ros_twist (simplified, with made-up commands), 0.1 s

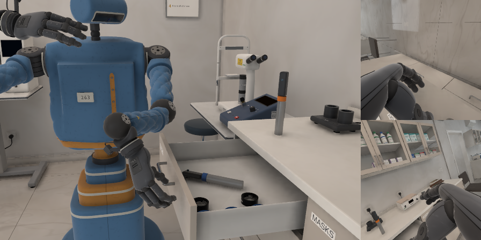R 528 -26 489, -28 84 -45, 87 43 25, 96, tips 17 -13 122, 29 106 124, 6 107 125, -18 107 121. L 658 191 82, -21 73 -65, -88 14 45, 53, tips 17 -12 123, 27 -81 125, 6 -82 125, -16 -81 121. Camera 1390 88 498, -94 19 -28, 20 98 0

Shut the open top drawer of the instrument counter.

right_twist: {linear: {x: 0.000, y: 0.000, z: 0.000}, angular: {x: 0.00, y: 0.00, z: 0.00}}
right_gripper: {position: 0.096}
right_thumb: {thumb_x: 0.000, thumb_y: 0.000, thumb_z: 0.000}
right_index: {index_x: 0.000, index_y: 0.000, index_z: 0.000}
right_middle: {middle_x: 0.000, middle_y: 0.000, middle_z: 0.000}
right_ring: {ring_x: 0.000, ring_y: 0.000, ring_z: 0.000}
left_twist: {linear: {x: 0.001, y: 0.019, z: -0.002}, angular: {x: 0.00, y: 0.00, z: 0.00}}
left_gripper: {position: 0.053}
left_thumb: {thumb_x: 0.000, thumb_y: 0.000, thumb_z: 0.000}
left_index: {index_x: 0.000, index_y: 0.000, index_z: 0.000}
left_middle: {middle_x: 0.000, middle_y: 0.000, middle_z: 0.000}
left_ring: {ring_x: 0.000, ring_y: 0.000, ring_z: 0.000}
